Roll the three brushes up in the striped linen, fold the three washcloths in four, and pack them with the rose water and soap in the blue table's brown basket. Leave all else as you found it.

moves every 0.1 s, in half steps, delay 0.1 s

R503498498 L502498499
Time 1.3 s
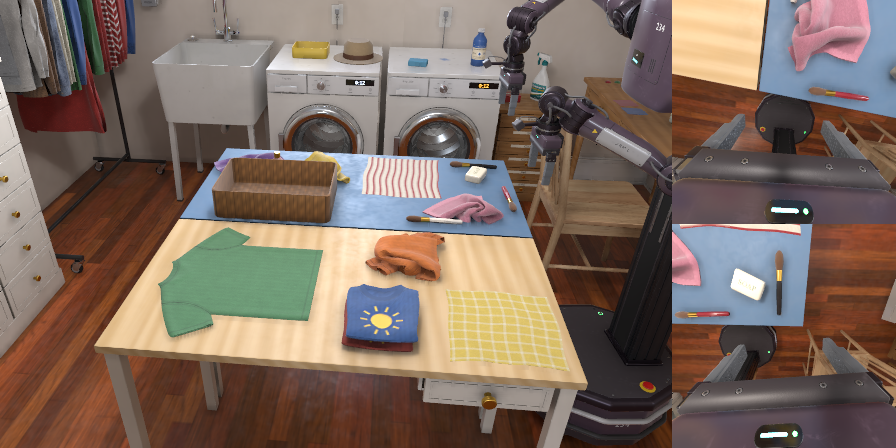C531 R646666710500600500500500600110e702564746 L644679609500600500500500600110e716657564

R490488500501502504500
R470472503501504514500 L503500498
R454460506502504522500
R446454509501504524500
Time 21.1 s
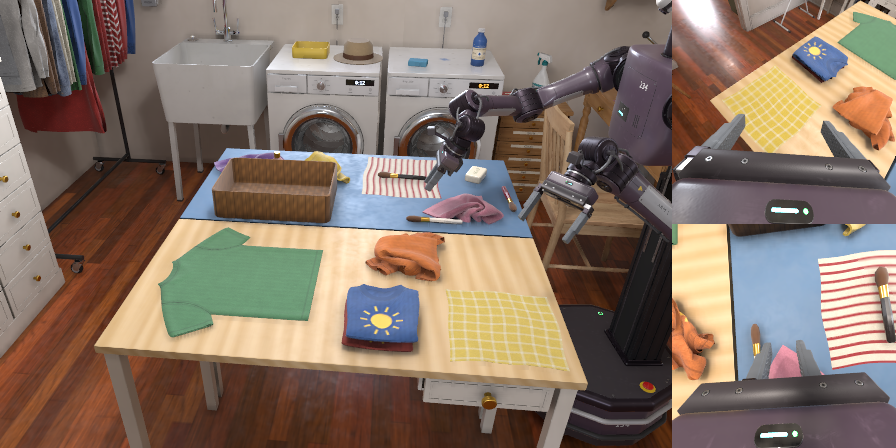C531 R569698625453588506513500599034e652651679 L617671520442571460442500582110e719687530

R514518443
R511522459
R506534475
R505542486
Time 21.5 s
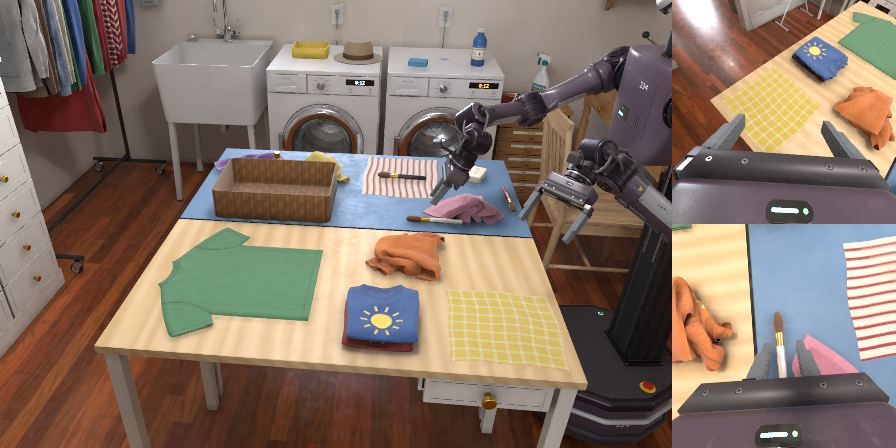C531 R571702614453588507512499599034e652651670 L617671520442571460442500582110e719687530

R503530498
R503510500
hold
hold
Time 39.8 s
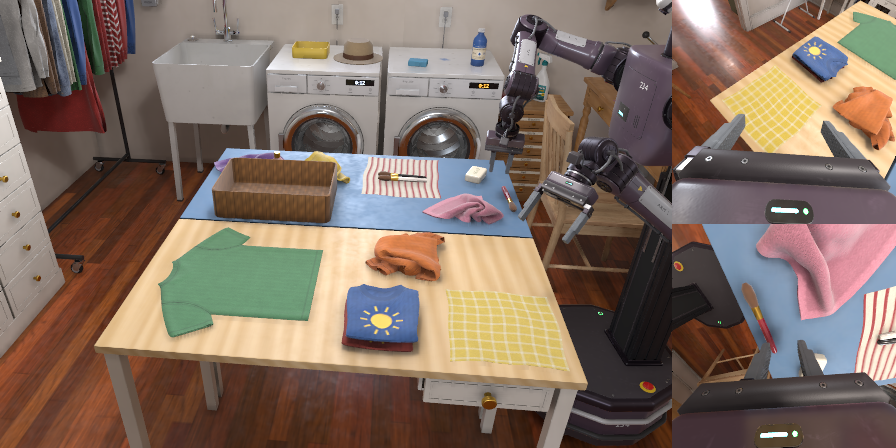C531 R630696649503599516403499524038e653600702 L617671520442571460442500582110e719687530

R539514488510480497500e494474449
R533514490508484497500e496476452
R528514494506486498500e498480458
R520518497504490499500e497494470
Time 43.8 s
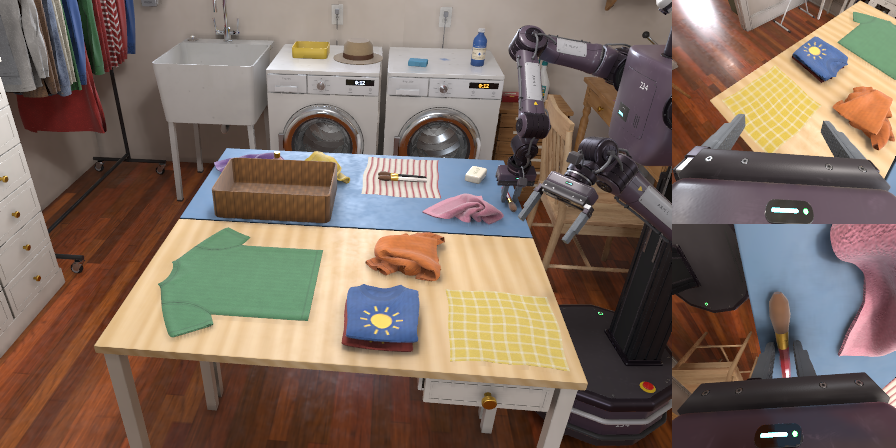C531 R639720645501597526400500504022e647605683 L617671520442571460442500582110e719687530

R501498502500500500496
hold
R503500500500500500496
hold
hold
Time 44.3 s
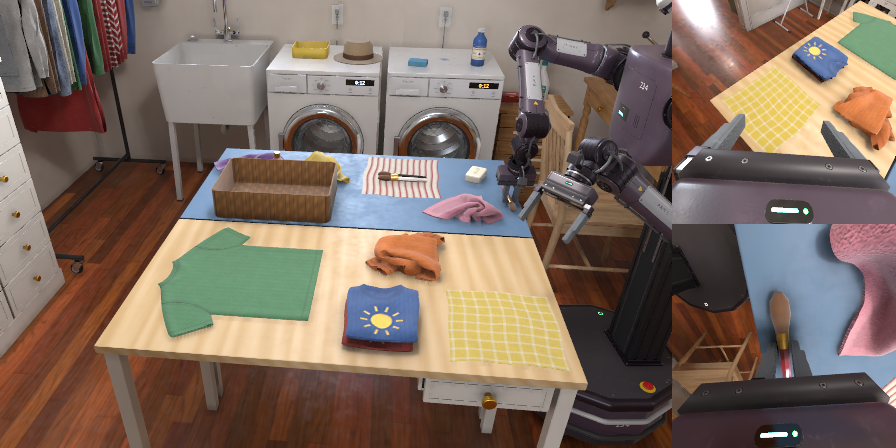C531 R639719645501597526400500504019e647605683 L617671520442571460442500582110e719687530

R502500503
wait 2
R501472502
R501448502
R502446503
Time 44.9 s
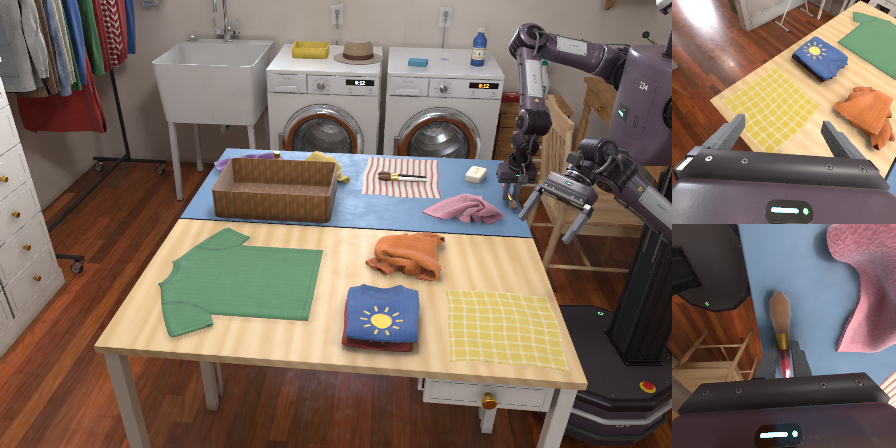C531 R639716645501597525400500504019e647603684 L616671520442571460442500582110e719687530

R502458503
R495470504500498500500
R491478507500494500500
R483480511500488500500
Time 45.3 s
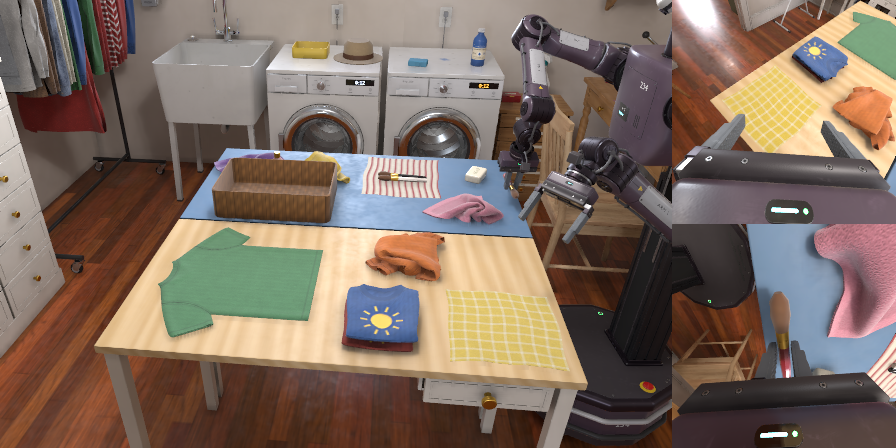C531 R639707646501597525400500503019e649598687 L617671520442571460442500582110e719687530

R478480514500484500500
R472480519500480500500e509478505
R464482523501476502500
R459482522501472502500
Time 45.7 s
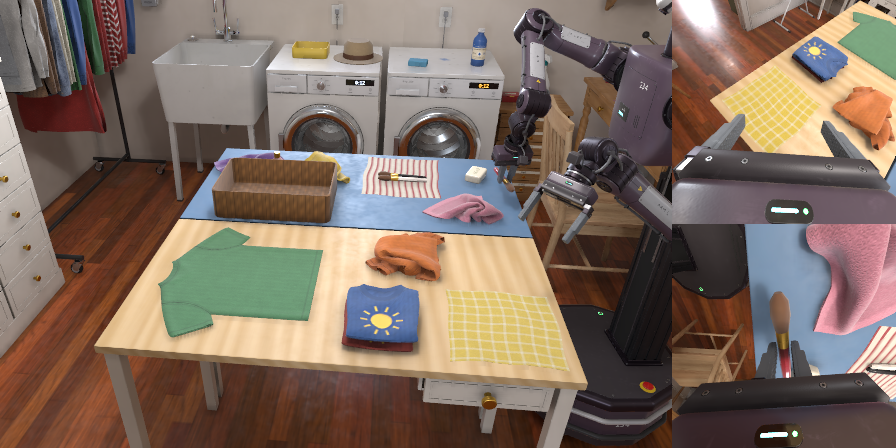C531 R633703649497597526401500490019e651593689 L617671520442571460442500582110e719687530

R454484526500470500500
R451486528500466500500
R448488530500464500500
R443488531498464501500
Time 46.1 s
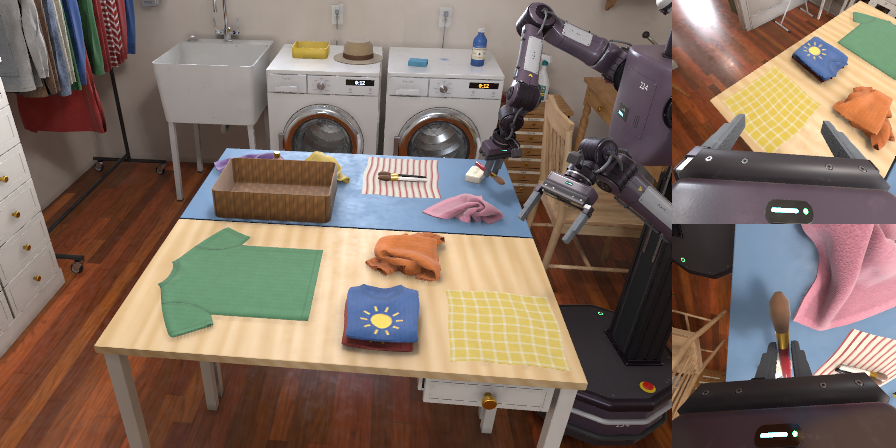C531 R622700654491597525406500466019e653590692 L616671520442571460442500582110e719687530

R440490531498464501500e505508529
R443492531501464502500e500526536
R443494531501464502500e500524533
R444494528500466500500e500524530
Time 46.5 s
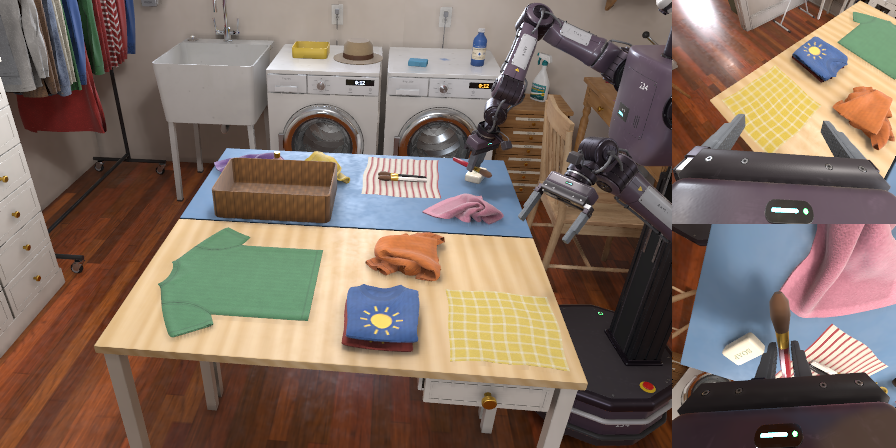C531 R609698661485597521419500442019e654591698 L617671520442571460442500582110e719687530

R446498529500466500500e500522523
R446500529500468500500e501518517
R442500530500468500500e498524517
R438502531498466501500e497528515
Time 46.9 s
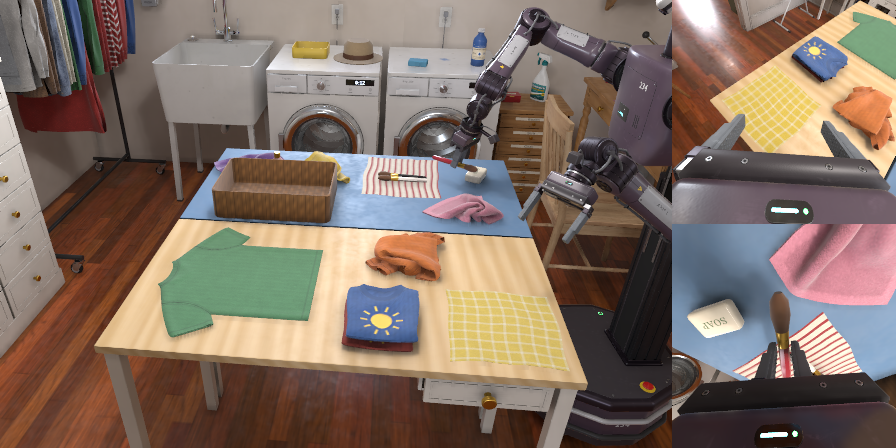C531 R597698668481597517436500423019e655595704 L617671520442571460442500582110e719687530

R436504532500464503500e496528511
R436506532501464502500e494526502
R436508532500464500500e490530497
R438510531500468500500e489532493
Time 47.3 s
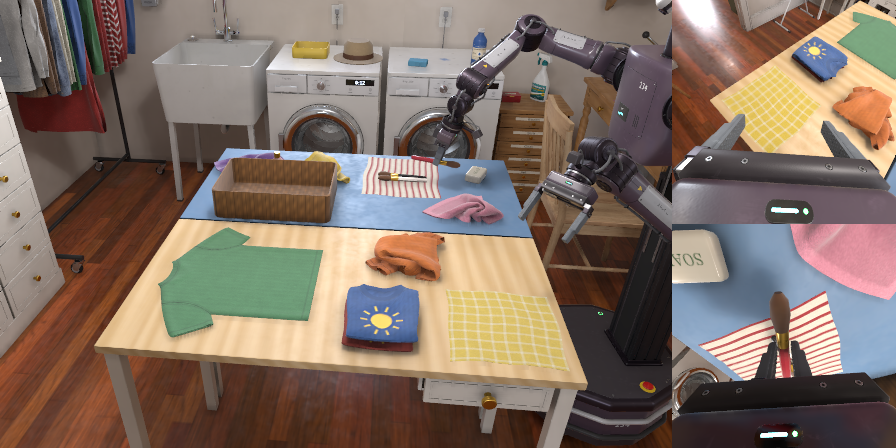C531 R582700675477597511458500409019e654601706 L617671520442571460442500582110e719687530

R441510528500470503500
R446512524500474503500
R452514522500478500500e484534472
R456514519500482500500e484540472
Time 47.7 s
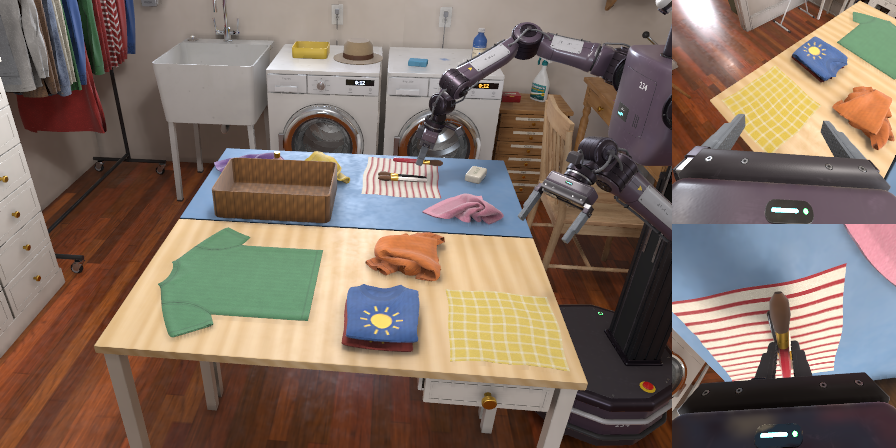C531 R569703681475597505479500402019e652606704 L617671520442571460442500582110e719687530

R464516515501486502500e485538471
R471522512e486542468
R478530507500498500500
R486538505
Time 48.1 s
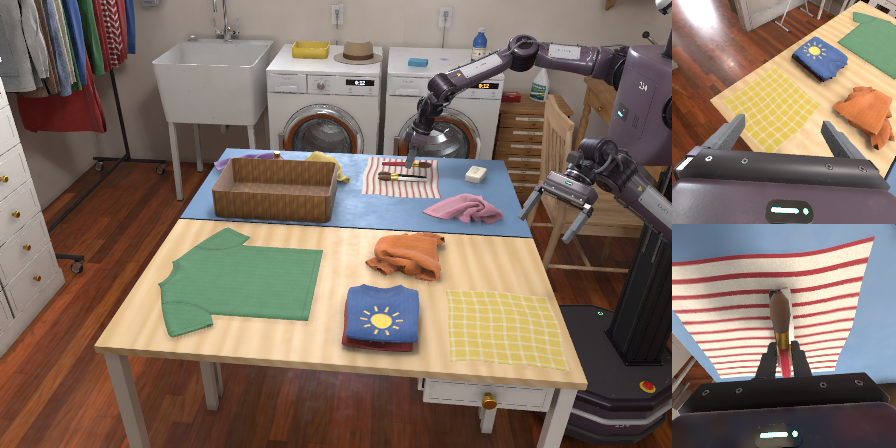C531 R561708684474597504487500401019e649615699 L617671520442571460442500582110e719687530

R494538502
R500522503
hold
hold
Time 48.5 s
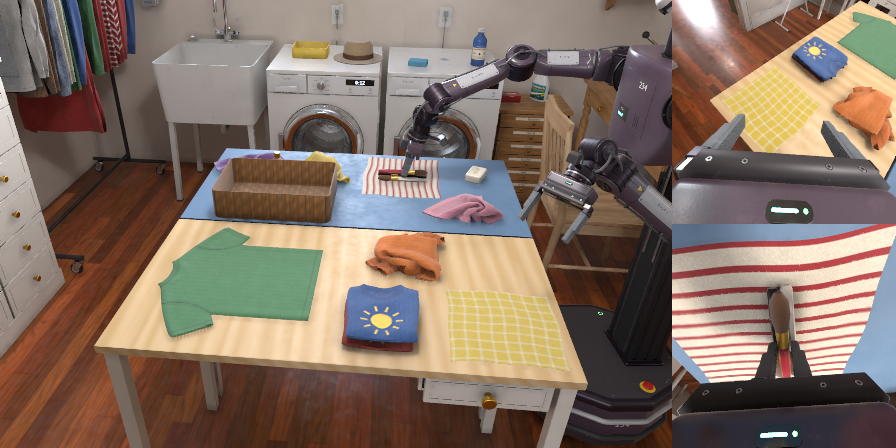C531 R559714684475597503487500401019e647621693 L616671520442571460442500582110e719687530

hold
R504498499
hold
R503498500500500500510
hold
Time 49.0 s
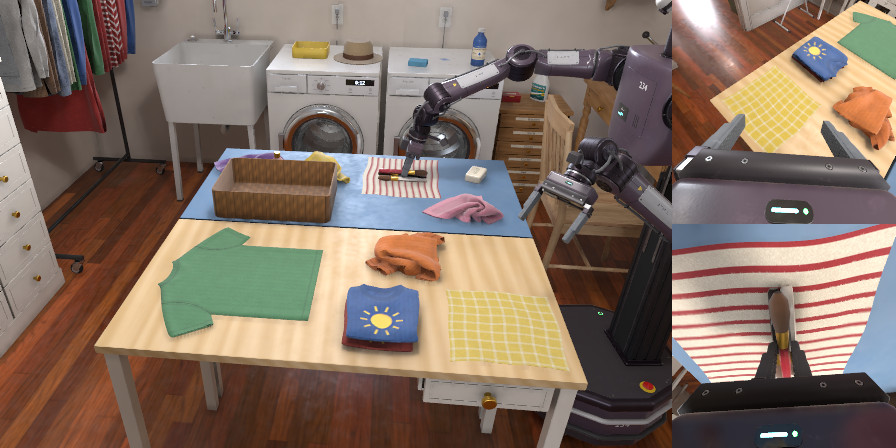C531 R559714684475597503487500401019e647621694 L617671520442571460442500582110e719687530

hold
hold
hold
hold
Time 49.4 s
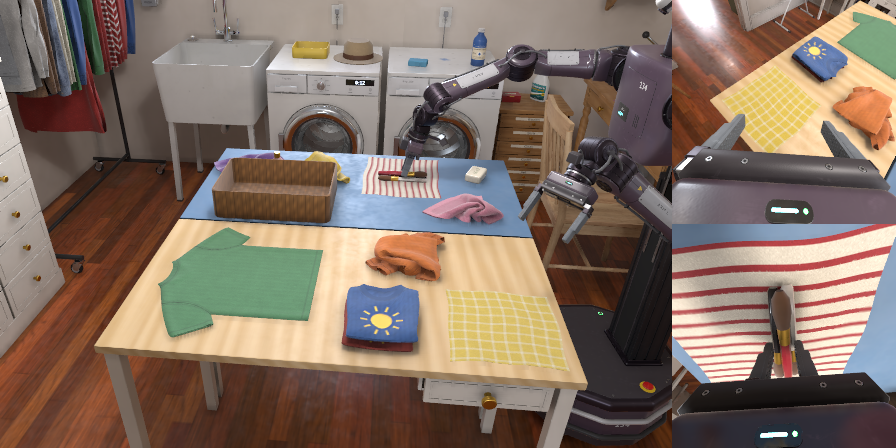C531 R559714684475597503487500401029e647621693 L617671520442571460442500582110e719687530

hold
hold
hold
R506498501
R507498499
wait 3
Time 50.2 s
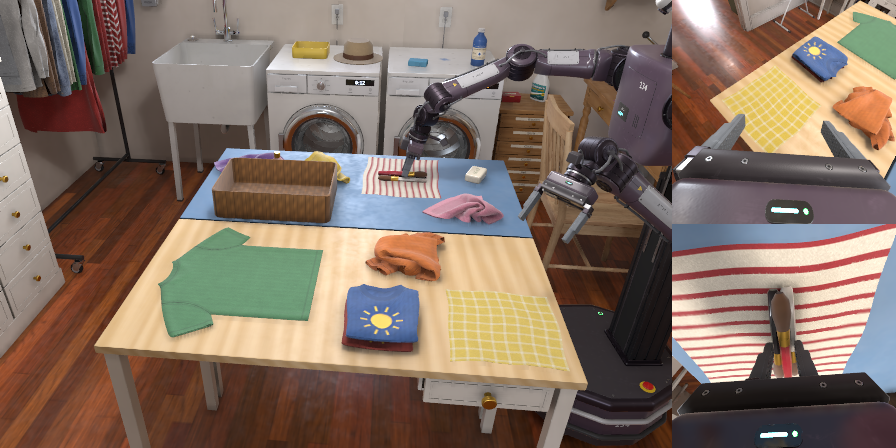C531 R559714684475597503487500401029e647621694 L617671520442571460442500582110e719687530

R508462501 L502500506500502500500
R511428501 L503500513500504500500
R514432502498500501500 L503498518500504500500
R517456499 L502498516500504500496
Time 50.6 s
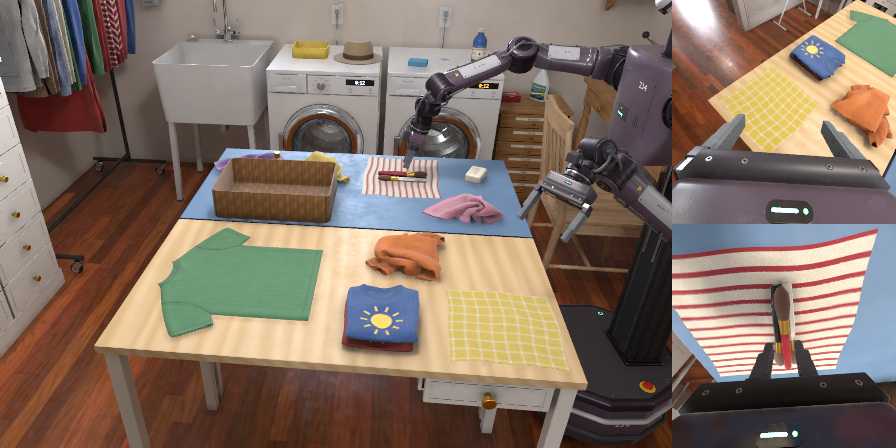C531 R560706684474597504487500401029e648616697 L616671521442571460444500583110e719687531

R516470501500504500500 L501500514500506500500
R514476499499506498503 L499502516500506500495
R514478499498510497500 L501500514500504500500
R517480499499514496506 L501498514500504500500
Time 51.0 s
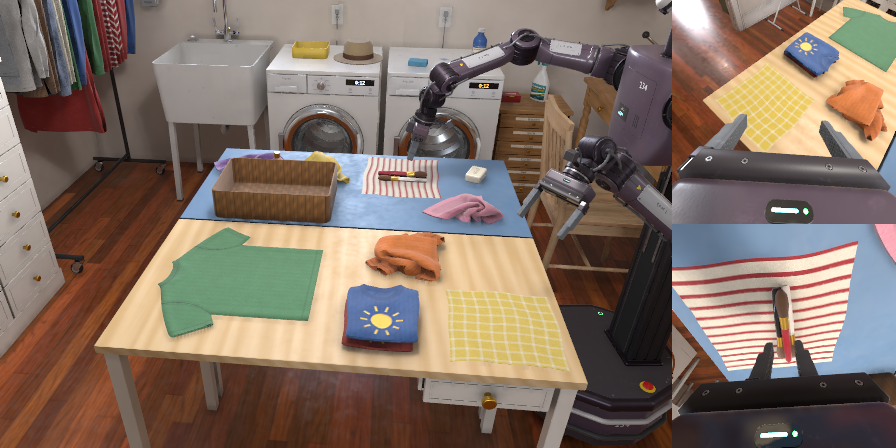C531 R563698684475597503484499401029e650611701 L616671525440571463447500585105e719688532

R519480498499516496500 L502500516500504500500
R518480497498518497506 L502500516501506502497
R519482498496522495500 L501500514
R519484498495524494504 L502500516500504500500
